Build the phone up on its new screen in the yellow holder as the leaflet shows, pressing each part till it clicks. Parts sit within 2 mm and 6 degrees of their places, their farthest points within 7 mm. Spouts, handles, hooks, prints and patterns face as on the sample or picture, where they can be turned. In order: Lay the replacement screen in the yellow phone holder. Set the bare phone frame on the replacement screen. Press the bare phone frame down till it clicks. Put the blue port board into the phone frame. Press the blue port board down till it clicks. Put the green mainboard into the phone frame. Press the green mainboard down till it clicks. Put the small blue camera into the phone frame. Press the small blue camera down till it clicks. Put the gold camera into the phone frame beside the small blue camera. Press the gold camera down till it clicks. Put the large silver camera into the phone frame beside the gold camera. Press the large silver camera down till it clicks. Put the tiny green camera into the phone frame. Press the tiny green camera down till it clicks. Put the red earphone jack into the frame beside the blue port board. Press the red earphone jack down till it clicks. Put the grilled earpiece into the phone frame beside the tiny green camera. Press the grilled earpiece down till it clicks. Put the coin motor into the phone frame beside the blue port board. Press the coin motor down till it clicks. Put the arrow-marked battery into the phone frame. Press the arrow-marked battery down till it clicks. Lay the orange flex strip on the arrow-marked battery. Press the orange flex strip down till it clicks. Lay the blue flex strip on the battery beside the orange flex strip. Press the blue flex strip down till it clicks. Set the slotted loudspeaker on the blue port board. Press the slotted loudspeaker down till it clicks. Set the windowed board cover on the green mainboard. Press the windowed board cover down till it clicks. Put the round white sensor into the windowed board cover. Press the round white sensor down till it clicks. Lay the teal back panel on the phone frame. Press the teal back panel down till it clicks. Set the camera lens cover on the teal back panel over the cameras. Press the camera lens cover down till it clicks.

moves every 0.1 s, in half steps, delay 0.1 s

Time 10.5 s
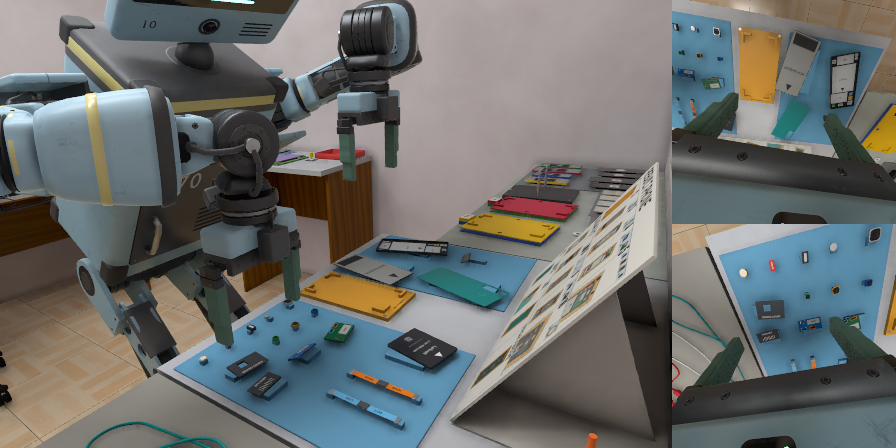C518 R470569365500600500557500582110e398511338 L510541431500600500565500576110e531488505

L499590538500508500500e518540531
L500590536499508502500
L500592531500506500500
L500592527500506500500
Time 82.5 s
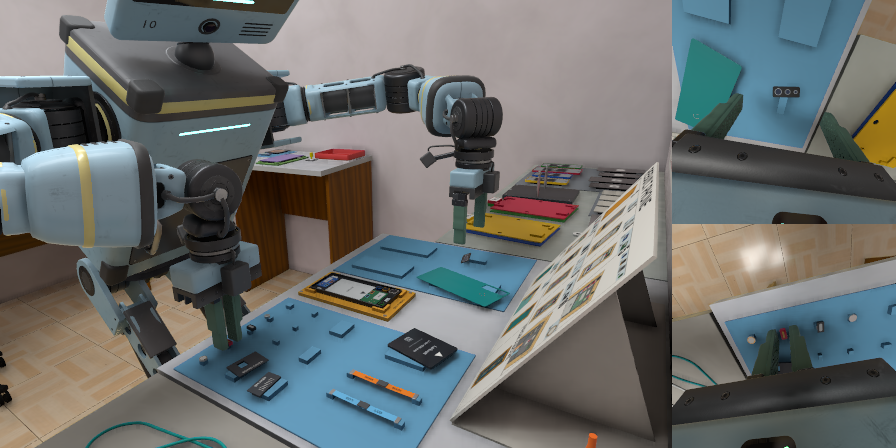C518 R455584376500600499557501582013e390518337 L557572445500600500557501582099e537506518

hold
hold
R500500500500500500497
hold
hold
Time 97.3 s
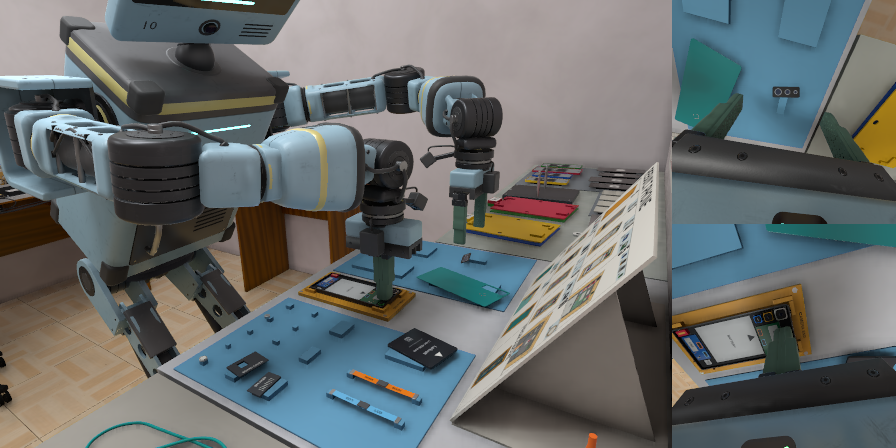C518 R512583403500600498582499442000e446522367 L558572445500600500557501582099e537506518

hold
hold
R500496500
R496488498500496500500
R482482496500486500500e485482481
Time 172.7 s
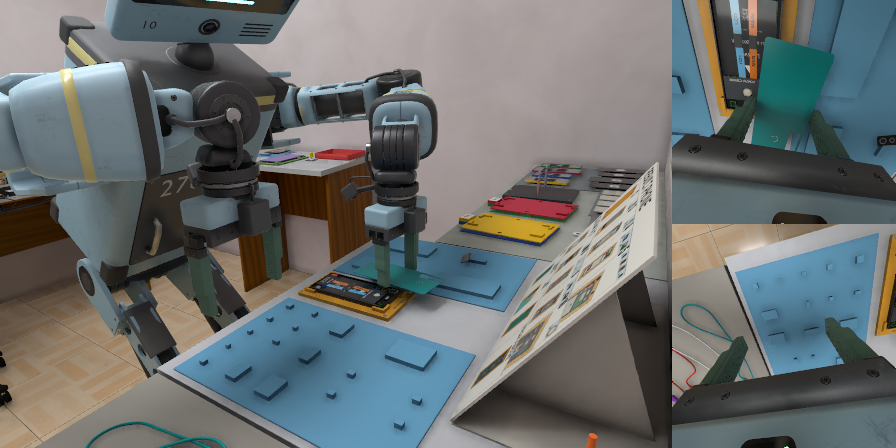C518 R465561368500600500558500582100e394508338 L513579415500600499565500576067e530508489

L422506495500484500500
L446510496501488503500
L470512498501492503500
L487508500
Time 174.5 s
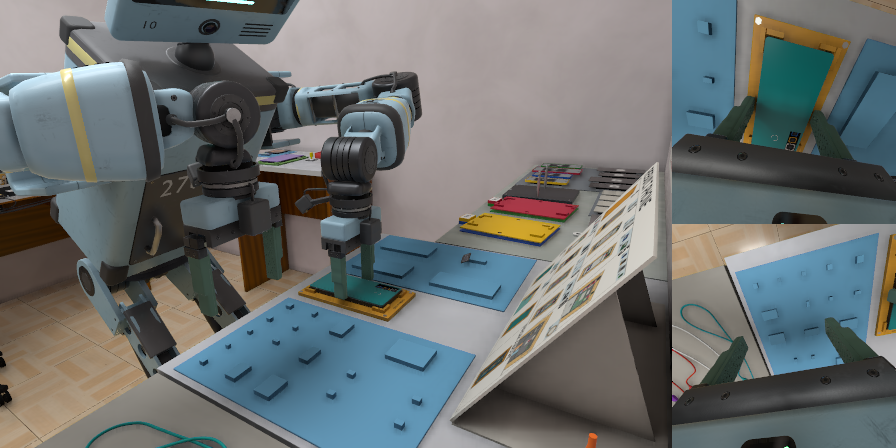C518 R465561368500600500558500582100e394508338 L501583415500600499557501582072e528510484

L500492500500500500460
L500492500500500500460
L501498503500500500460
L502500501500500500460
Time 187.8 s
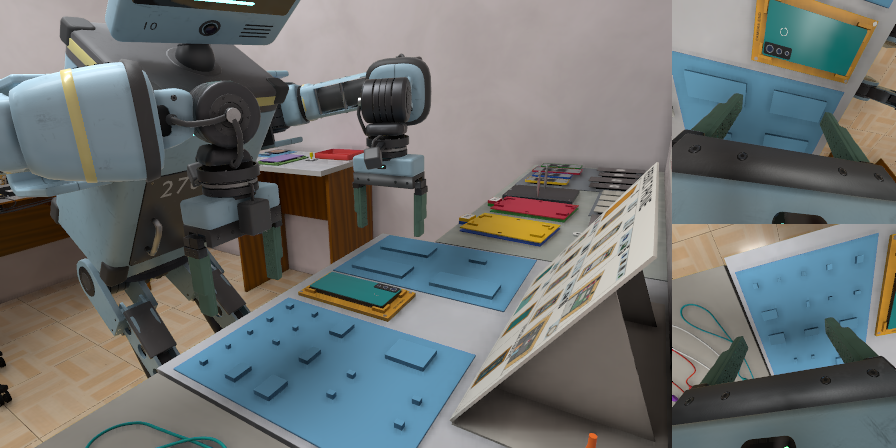C518 R465561368500600500558500582100e394508338 L518561429501600501418500557100e534501503

L504496515
hold
hold
hold
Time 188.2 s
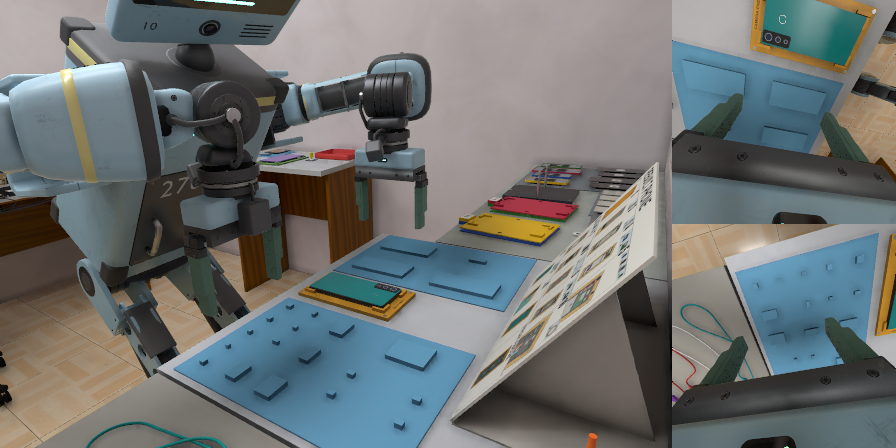C518 R465561368500600500558500582100e394508338 L518560431501600501418500557100e534500505

hold
hold
hold
hold
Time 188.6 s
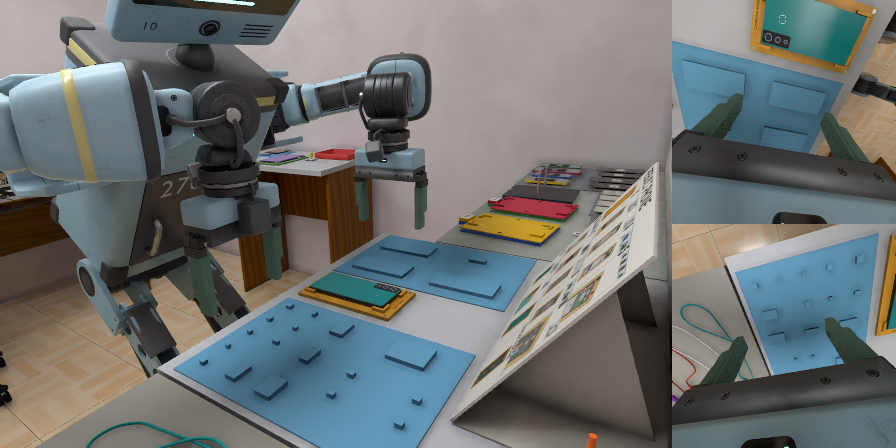C518 R465561368500600500558500582100e394508338 L518560431501600501418500557100e534500505

hold
hold
hold
hold
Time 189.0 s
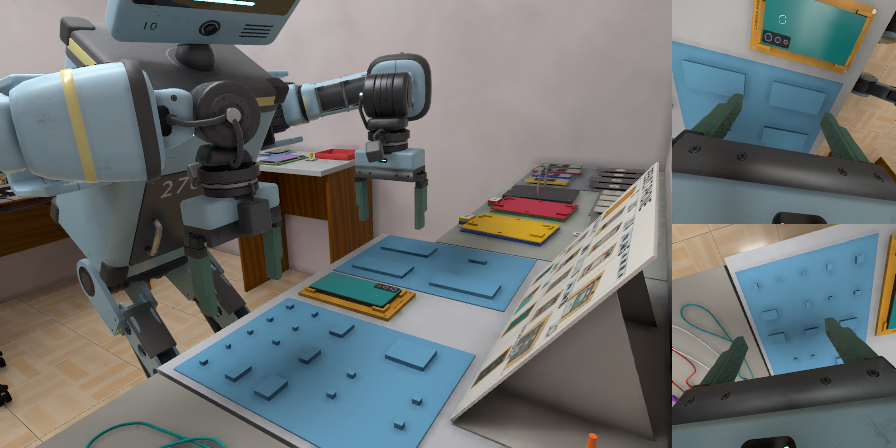C518 R465561368500600500558500582100e394508338 L518560431501600501418500557100e534500505

done
